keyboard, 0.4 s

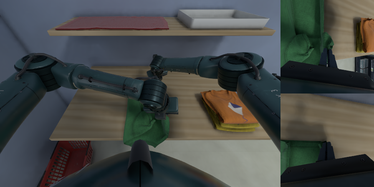R 108 442 579, 12 84 53, 94 -27 21, 3. L 103 376 267, 34 87 36, 93 -27 -23, 4. Base. Head 0 45. Camera 1261, 0 71 71, 100 0 0

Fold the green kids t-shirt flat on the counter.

R> a12 r1 l4 z2 L> a35 r3 s2 k2 q2 l3 z2
